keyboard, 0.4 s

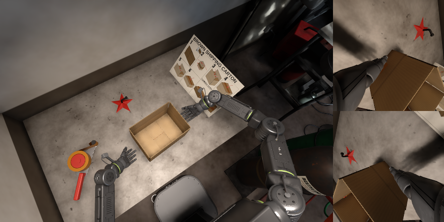R 171 915 311, -81 4 -59, -10 98 19, 20, tips 46 87 63, 22 121 81, 4 119 95, -15 122 81, -34 103 72. L -77 914 123, 79 4 61, 16 -97 -15, 20, tips 47 -87 63, 22 -121 81, 4 -119 96, -15 -122 82, -34 -103 72. Base. Camera 1821, 8 94 34, 100 -8 0

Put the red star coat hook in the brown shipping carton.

R> d22 r45 s3 i8 j6 z4 middle 0 5 -5 ring 0 1 -1 L> a3 r45 s23 i8 j6 z5 middle 0 -7 -7
